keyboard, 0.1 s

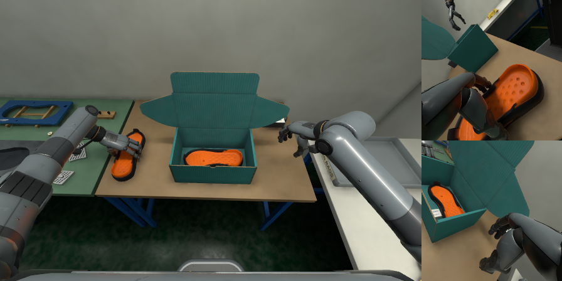R 284 519 382, -1 100 0, -40 -1 92, 56, tips 17 11 124, 27 83 125, 6 83 125, -16 84 121. L -382 676 449, 0 100 9, -100 -1 2, 92, tips 17 7 123, 28 -100 125, 6 -101 124, -17 -101 122. Base. Head 0 52. Camera 710, 0 79 62, 100 0 0

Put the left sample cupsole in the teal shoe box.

L> a1 f2
